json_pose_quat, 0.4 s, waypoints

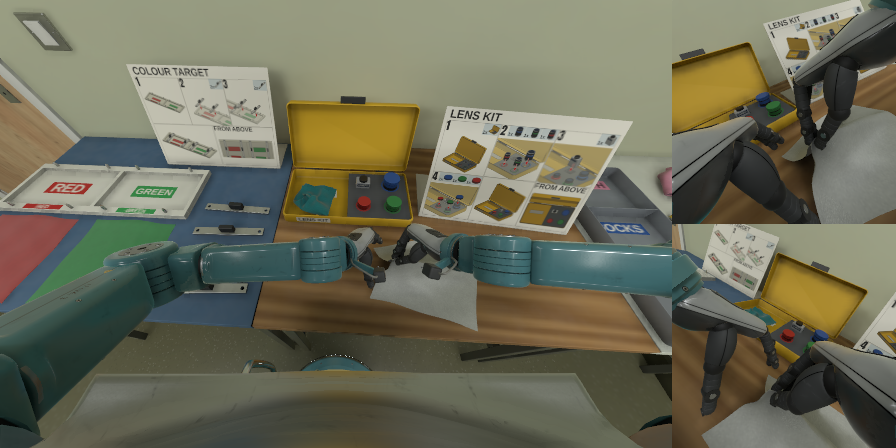R 375 -147 82, -5 34 -94, 99 10 -2, 0, tips 15 39 125, 21 52 126, 4 52 124. L 379 -93 59, -10 -41 -91, -97 23 0, 96, tips 15 12 123, 21 -105 124, 4 -106 125. Base. Head 0 55. Camera 139 0 556, 57 0 -82, 0 -100 0
{"right": {"position": [0.375, -0.147, 0.082], "rotation": [0.135, -0.662, -0.729, -0.109], "gripper": 0.000, "thumb": [0.015, 0.039, 0.125], "index": [0.021, 0.052, 0.126], "middle": [0.004, 0.052, 0.124]}, "left": {"position": [0.379, -0.093, 0.059], "rotation": [0.170, 0.604, -0.767, 0.133], "gripper": 0.096, "thumb": [0.015, 0.012, 0.123], "index": [0.021, -0.105, 0.124], "middle": [0.004, -0.106, 0.125]}, "base": [0.000, 0.000, 0.000], "head": [-0.001, 0.960]}

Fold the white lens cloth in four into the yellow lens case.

{"right": {"thumb": [0.016, 0.050, 0.122], "index": [0.020, 0.044, 0.123]}, "left": {"position": [0.374, -0.115, 0.034], "index": [0.021, -0.106, 0.124], "middle": [0.004, -0.107, 0.125]}, "head": [0.000, 0.960]}
